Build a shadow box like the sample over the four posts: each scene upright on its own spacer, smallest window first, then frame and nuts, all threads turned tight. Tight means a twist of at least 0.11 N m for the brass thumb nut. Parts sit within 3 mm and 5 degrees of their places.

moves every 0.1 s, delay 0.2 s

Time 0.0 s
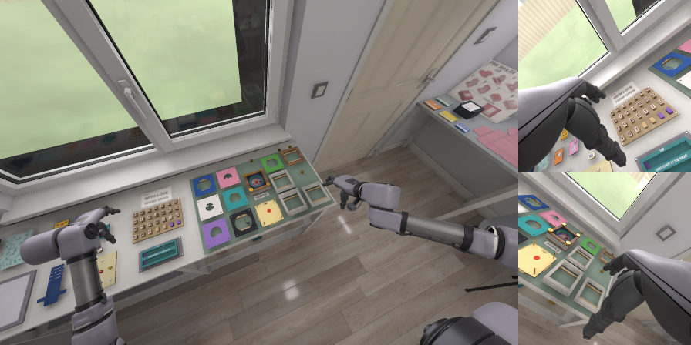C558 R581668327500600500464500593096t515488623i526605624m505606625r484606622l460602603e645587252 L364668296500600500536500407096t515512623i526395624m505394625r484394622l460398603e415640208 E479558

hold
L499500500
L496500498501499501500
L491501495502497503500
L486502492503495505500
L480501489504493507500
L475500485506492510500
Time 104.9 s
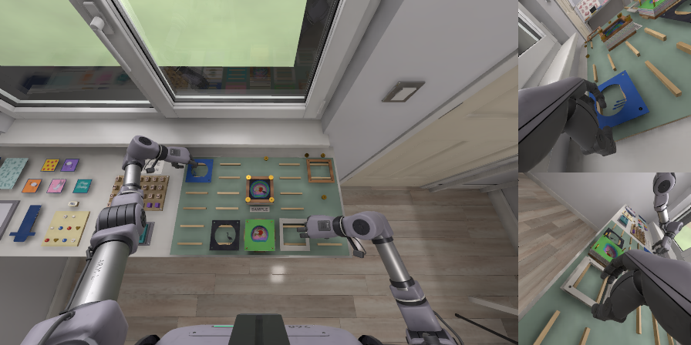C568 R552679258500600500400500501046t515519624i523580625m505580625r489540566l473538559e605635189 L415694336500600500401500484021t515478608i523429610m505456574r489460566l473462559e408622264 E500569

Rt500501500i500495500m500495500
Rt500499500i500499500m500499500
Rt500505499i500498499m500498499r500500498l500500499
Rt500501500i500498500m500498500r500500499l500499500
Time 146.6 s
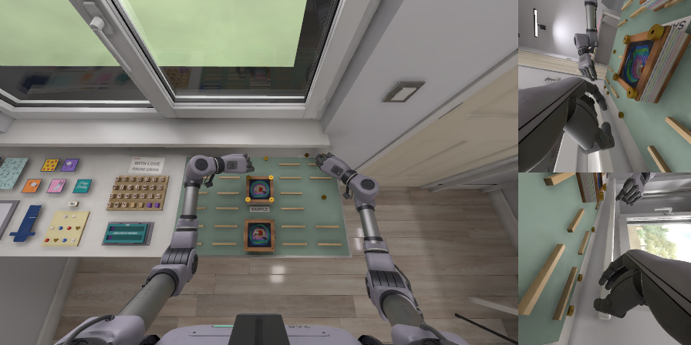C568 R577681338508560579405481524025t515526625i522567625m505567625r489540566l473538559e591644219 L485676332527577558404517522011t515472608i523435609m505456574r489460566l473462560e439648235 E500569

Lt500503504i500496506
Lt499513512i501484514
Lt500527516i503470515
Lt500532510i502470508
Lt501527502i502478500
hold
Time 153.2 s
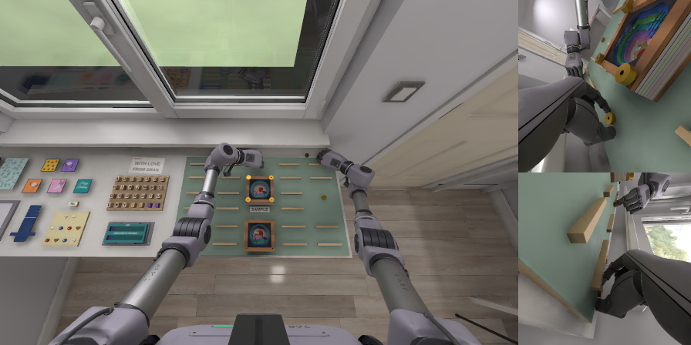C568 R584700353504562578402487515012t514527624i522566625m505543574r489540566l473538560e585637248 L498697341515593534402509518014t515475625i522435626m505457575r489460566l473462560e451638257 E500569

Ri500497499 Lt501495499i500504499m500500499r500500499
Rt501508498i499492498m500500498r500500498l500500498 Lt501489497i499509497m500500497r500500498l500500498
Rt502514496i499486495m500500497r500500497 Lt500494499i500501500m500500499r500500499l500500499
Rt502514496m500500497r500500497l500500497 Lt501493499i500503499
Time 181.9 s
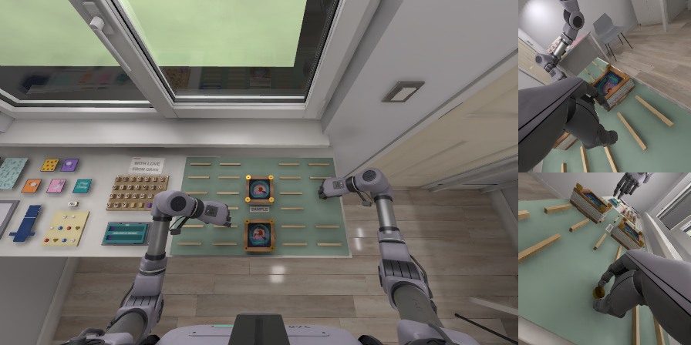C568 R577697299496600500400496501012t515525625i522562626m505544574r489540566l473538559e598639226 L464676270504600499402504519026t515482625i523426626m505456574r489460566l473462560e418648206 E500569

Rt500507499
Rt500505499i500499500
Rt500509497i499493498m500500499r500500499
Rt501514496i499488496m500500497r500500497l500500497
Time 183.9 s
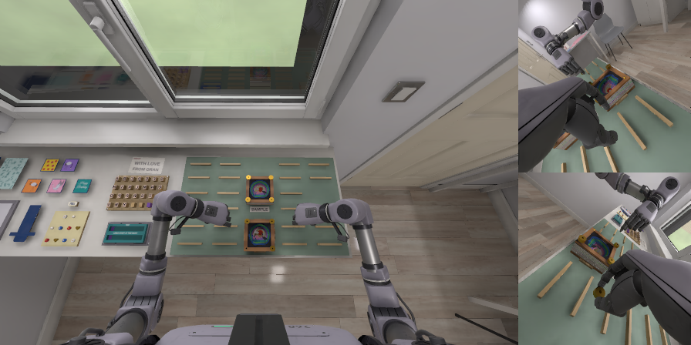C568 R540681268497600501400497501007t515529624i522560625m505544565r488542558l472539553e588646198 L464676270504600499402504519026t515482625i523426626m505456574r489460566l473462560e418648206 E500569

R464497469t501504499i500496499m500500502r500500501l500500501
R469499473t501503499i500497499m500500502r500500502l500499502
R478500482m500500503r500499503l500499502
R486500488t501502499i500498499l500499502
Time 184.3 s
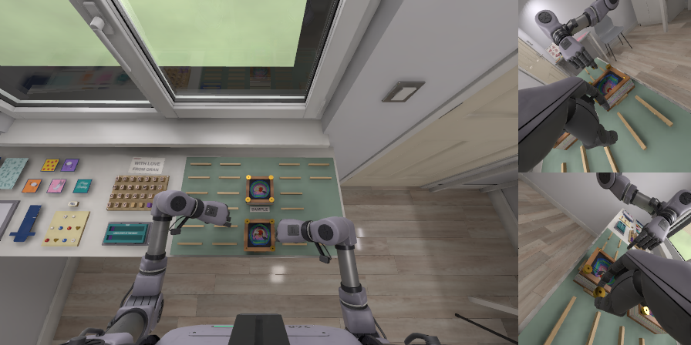C568 R523679254496600501400496501008t515529625i522560626m505544567r488541559l472539553e569648184 L463676270504600499402504519026t515482625i523426626m505456574r489460566l473462560e418649206 E500569

R494500495t501504499i500496499m500500502r500499502l500500502
Rt501508498i499492497m500499500r500501500l500500501
Rt501512497i499488496m500500497r500501498l500501498
Rt501513497i499487496
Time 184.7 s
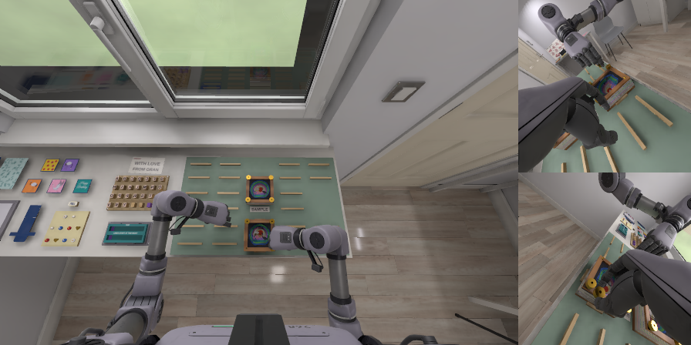C568 R518679249496600500400496501008t515529624i522560625m505544570r489540562l473538556e559647177 L464676270504600499402504519026t515482625i523426626m505456574r489460566l473462560e418648206 E500569

R500500500t502514496i499487495m500500497r500501497 B500501500
Rt503513497m500500497l500501498 B498509500
Rt503510498i499491497r500501497 B496524500
Rt503508498i499493497m500501498l500501498 B494540500
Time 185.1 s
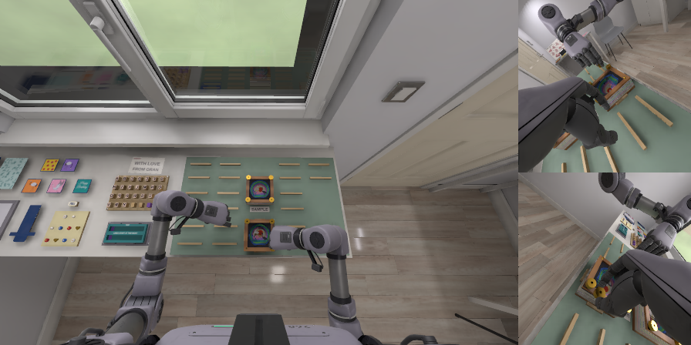C568 R518679250496600500400496501006t513530624i521559625m505544566r488542559l473539554e559647177 L464676270504600499402504519026t515482625i523426626m505456574r489460566l473462560e418648206 E500569

Rt503507498i500494498 B492549500
Rt502506499i500495499m500501500 B492550500
Ri499494498m500500502r500499501l500499501 B493541500
Rt501508498i499491497m500500501 B495525500
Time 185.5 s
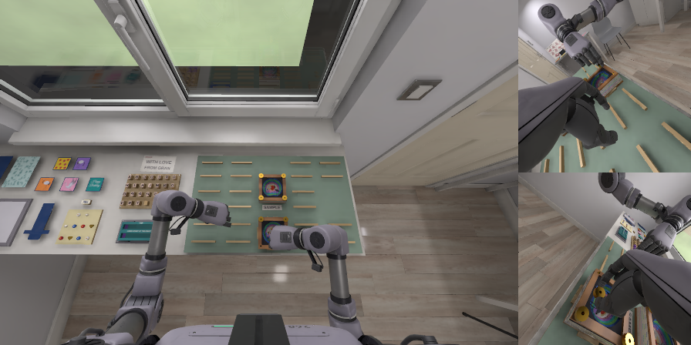C569 R513678247496600500400496500008t515529624i522559625m505545564r488543557l472540552e559645176 L459675267504600499402504517026t515482625i523426626m505456574r489460566l473462560e417647203 E500569

Rt501506499i500494498r500500501
Rt501505499i500496499m500500501r500500501
Rt501504499m500499502r500500502l500500501
Rt501503499i500497499m500499503r500499502l500499502
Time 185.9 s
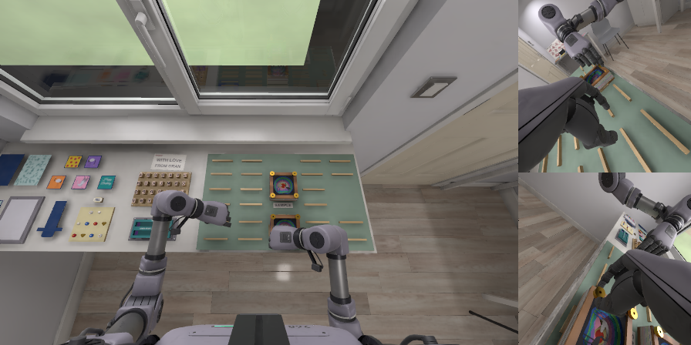C569 R519678246496600500400496499008t514529624i522559625m505545565r488542558l472539553e561645174 L464675265504600499402504517026t515482625i523426626m505456574r489460566l473462560e419647200 E500569

Ri500497499m500499503r500499503l500499502
Ri500498499m500500503l500499502
Rt501505499i500495498
Rt501508499i499493498m500501500
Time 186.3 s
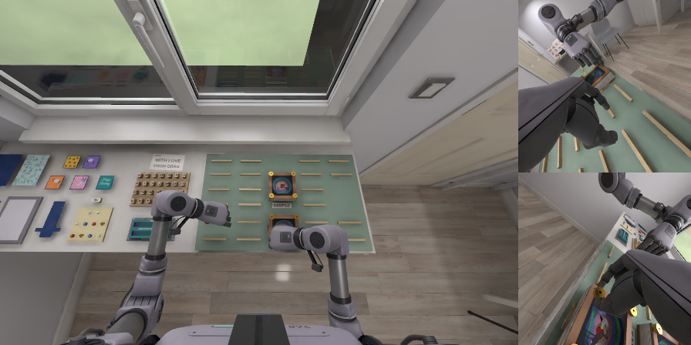C569 R518678246496600500400496499008t515528624i522560626m505543568r489541561l473538555e561646174 L464675265504600499402504517026t515482625i523426626m505456574r489460566l473462560e419647200 E500569

Rt501511498i499490497m500500497r500501498l500501498
Rt502513497i499488496
Rt502510497i499490496m500500497r500501497
R496502500t502507498i499493497m500500497r500501497l500501498
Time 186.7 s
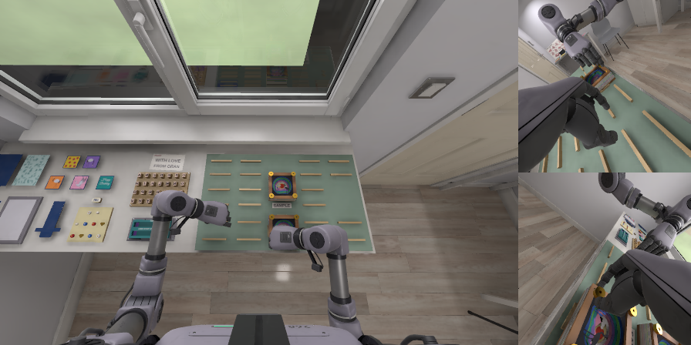C569 R518678246496600500400496499007t514530624i522559626m505544568r488541560l473539554e561646174 L464675265504600499402504517026t515482625i523426626m505456574r489460566l473462560e419647200 E500569

R492505501499500499500t502505499i500495498m500501498
R489505500498500498500m500501500r500499500l500500499
R489504501t502508498i499492497m500500501r500499501l500500501
R492503501t501509498i499491497m500500499r500500501l500499500
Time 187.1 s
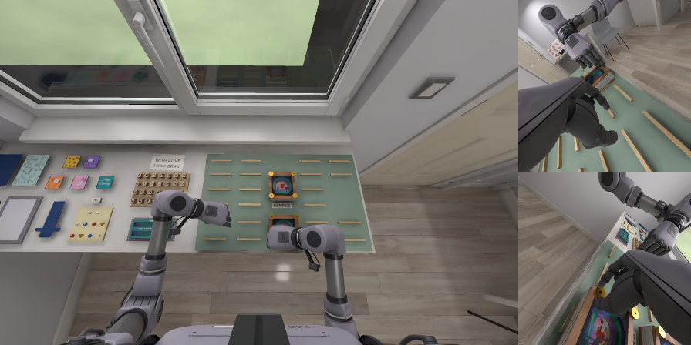C569 R516679246497600499400497499008t514529624i522560625m505544564r488543557l472540552e557646174 L463675265504600499402504517026t515482625i523426626m505456574r489460566l473462560e419647200 E500569

R496504500r500501499l500500499
R498504500t502511497i499490497r500501498
R499505500m500500499l500501499
R500505500t502509498i499491497
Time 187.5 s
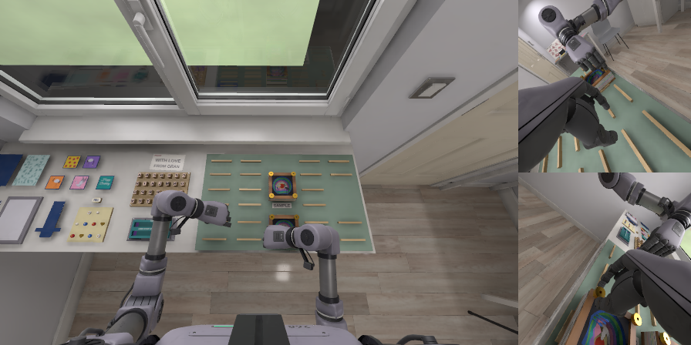C569 R513681246498600499400498499007t514529624i522559625m505545564r488542557l472539552e551645174 L464675265504600499402504517026t515482625i523426626m505456574r489460566l473462560e419647200 E500569

R501505500t502507498i499492497
R500503500t501504499i500497499
Rt501503500i500498500m500500502r500499502l500499501
Rm500500503l500499502
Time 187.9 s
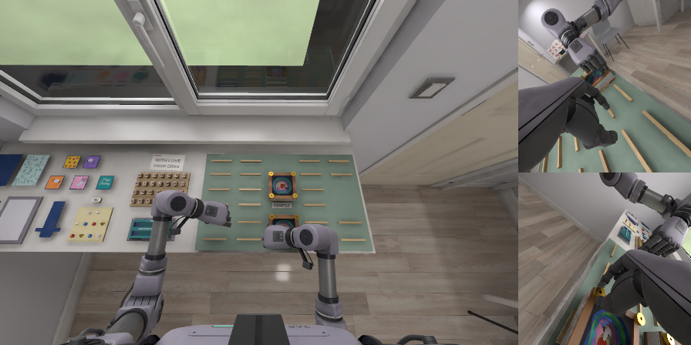C569 R513683246498600499400498499004t514532624i521557624m505545563r488543556l472540551e551645174 L464675265504600499402504517026t515482625i523426626m505456574r489460566l473462560e419647200 E500569

Rt501504499i500498499r500499503l500499502
R500501500t501503499i500498499m500500502
Rt501502500i500499500m500500499r500501500
R500500500t500501500i500499500r500500498l500500499
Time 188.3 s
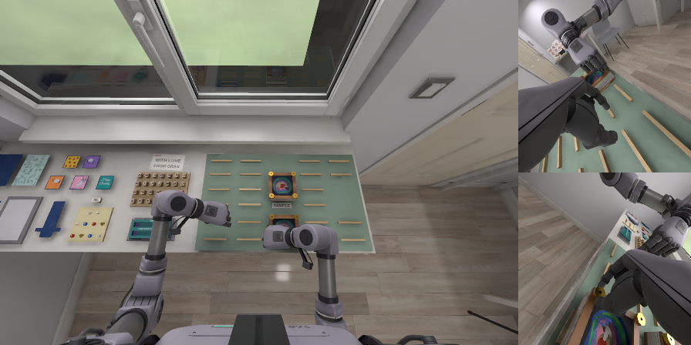C569 R513683246498600499400498499007t514530624i521558625m505544566r488542559l473539553e551645174 L464675265504600499402504517026t515482625i523426626m505456574r489460566l473462560e419647200 E500569

R500499500t500501500i500499500
R500499500t500500499i500500499r500500499
R500495500
R500490500t501498500i500501500
R500489500t501495500i501507500m500500502r500499502l500500501
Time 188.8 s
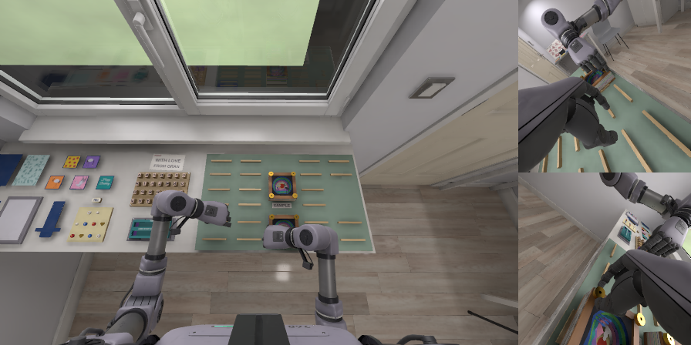C569 R513682246498600499400498499009t514528625i522560626m505544565r488542557l473539552e551645174 L464675265504600499402504517026t515482625i523426626m505456574r489460566l473462560e419647200 E500569

R500490500t501492500i501510500m500499505r500499505l500499504
R500494500t500491500i501512500m500500506r500499505l500499505
Rt500494500m500500506r500499505l500499505
Rt500498500m500500504r500499504
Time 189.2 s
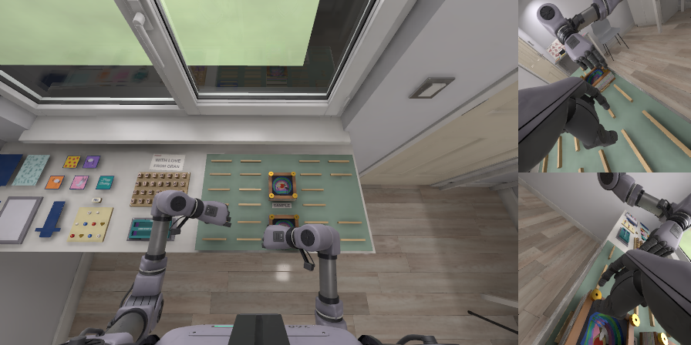C569 R513678246498600499400498499017t515523624i522566625m505544567r488541559l473539554e550645174 L464675265504600499402504517026t515482625i523426626m505456574r489460566l473462560e419647200 E500569

R500500500l500500502
Rm500500501
Rm500500501r500500501 B498493500
B494479500
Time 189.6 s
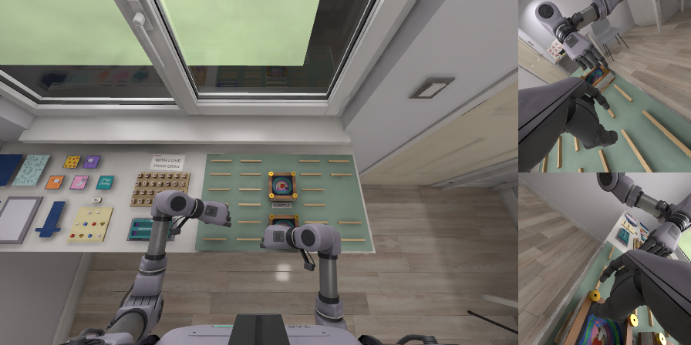C569 R513678246498600499400498499026t515518624i523574626m505544573r489540565l473538559e550645174 L464675265504600499402504517026t515482625i523426626m505456574r489460566l473462560e419647200 E500569

B490464500
B486454500
B486452500
B487458500
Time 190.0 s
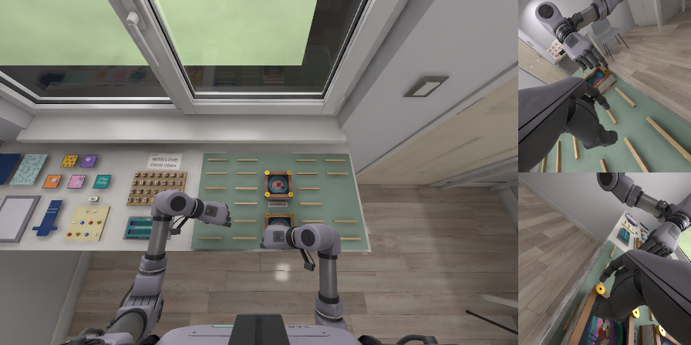C569 R515679244498600499400498501025t515518624i523574626m505544574r489540566l473538559e551646172 L465675264504600499402504518026t515482625i523426626m505456574r489460566l473462560e420648200 E500569

B491471500
hold
hold
hold
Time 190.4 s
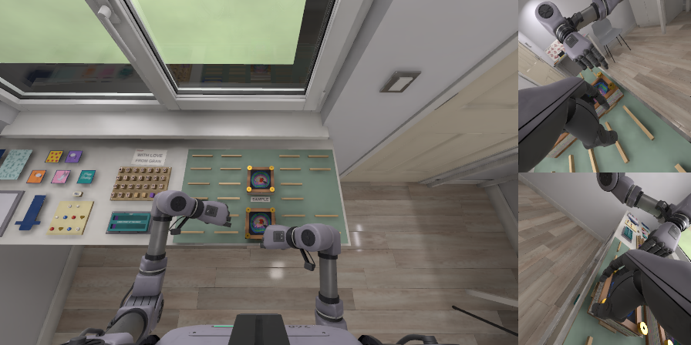C569 R516679247498600499400498500025t515518624i523574626m505544574r489540566l473538559e552647175 L466676266504600499402504517026t515482625i523426626m505456574r489460566l473462560e421648201 E500569

hold
hold
hold
hold
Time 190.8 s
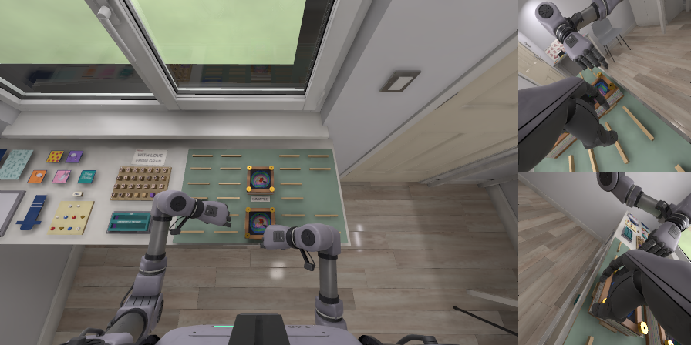C569 R514679247498600499400498500025t515518624i523574626m505544574r489540566l473538559e551647176 L464676266504600499402504517026t515482625i523426626m505456574r489460566l473462560e420648202 E500569

R500498500 L500498500
R500493500e500493500 L500493500e500493500
R500485500e500484500 L500485500e500484500
R500478500e500479500 L500478500e500479500
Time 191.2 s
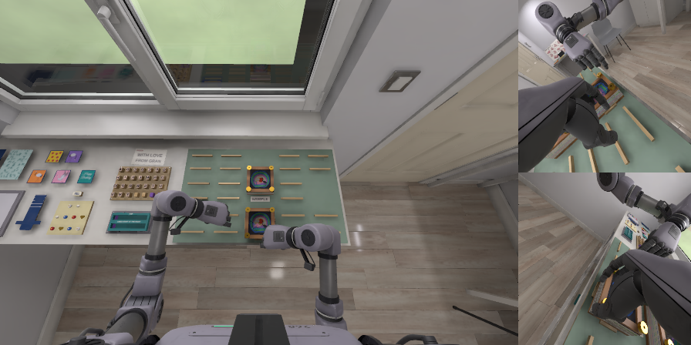C569 R514679247498600499400498500025t515518624i523574626m505544574r489540566l473538559e551647176 L464676266504600499402504517026t515482625i523426626m505456574r489460566l473462560e420648202 E500569

R500474500e499479501 L500474500e499478502
R500475500e500479501 L500475500e499478501
R500478500e500479500 L500478500e500479500
R500479500e500479500 L500479500e500479500
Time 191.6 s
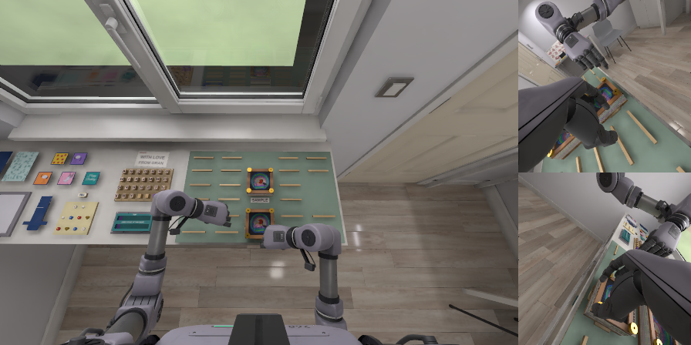C569 R512676246498600499400498500025t515518624i523574626m505544574r489540566l473538559e549646174 L463673265504600499402504518026t515482625i523426626m505456574r489460566l473462560e418647201 E500569

R500479500e500479500 L500479500e500479500
R500479500e500479500 L500479500e500479500
R500480500e500479500 L500480500e500479500
R500481500e500479500 L500480500e500479500
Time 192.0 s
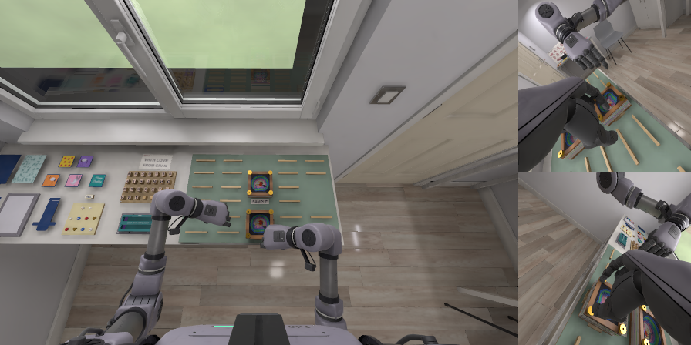C569 R516676249498600499400498501025t515518624i523574626m505544574r489540566l473538559e552645178 L467673269504600499402504518026t515482625i523426626m505456574r489460566l473462560e421647206 E500569

R500483500e501478499 L500483500e501479498
R500491500e501483498 L500491500e502484498
hold
hold
